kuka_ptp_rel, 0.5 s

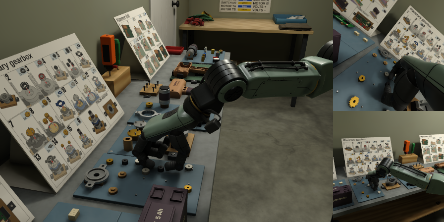R joints -12 8 88 -25 -65 41, 642 55 6, 5 -2 -100, 91 -41 6, 10, tips 22 36 129, 24 77 131, 8 53 90, -13 49 79. Torso joints 766. Camera 753 659 437, -19 -89 -42, -98 21 0

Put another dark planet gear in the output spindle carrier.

PTP_REL {A1 -0.02, A2 0.05, A3 -0.20, A4 -0.04, A5 0.12, A6 0.09}
GRIP(2.1)
SET_thumb({thumb_x -0.1, thumb_y 4.9, thumb_z 0.0})
SET_index({index_x -0.1, index_y -5.4, index_z 0.0})
